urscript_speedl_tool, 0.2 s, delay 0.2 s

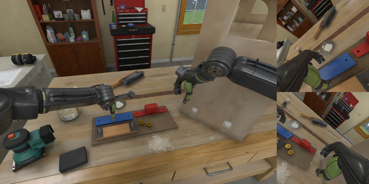R 182 344 440, -1 100 0, -22 0 97, 46, tips 15 17 124, 24 78 125, 6 77 125, -10 40 66, -22 39 60. L -133 493 487, -1 100 -1, 23 -1 -97, 62, tips 15 -8 124, 24 -86 125, 6 -85 125, -10 -40 66, -21 -39 60. Base. Head -12 36. Camera 557, 0 59 81, 100 0 0

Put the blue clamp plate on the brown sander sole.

speedl(in_tool([0.000, 0.000, 0.000, 0.00, 0.00, 0.00]), a=5) # right
rq_move(133) # right
set_thumb([0.000, 0.000, 0.000]) # right
set_index([0.000, 0.000, 0.000]) # right
set_middle([0.000, 0.000, 0.000]) # right
set_ring([0.000, 0.000, 0.000]) # right
set_little([0.000, 0.000, 0.000]) # right
speedl(in_tool([0.001, -0.002, 0.056, 0.00, 0.00, 0.00]), a=5) # left
rq_move(90) # left
set_thumb([0.000, 0.000, 0.000]) # left
set_index([0.000, 0.000, 0.000]) # left
set_middle([0.000, 0.000, 0.000]) # left
set_ring([0.000, 0.000, 0.000]) # left
set_little([0.000, 0.000, 0.000]) # left
set_base([0.000, 0.000, 0.00])
set_head([0.00, 0.00])
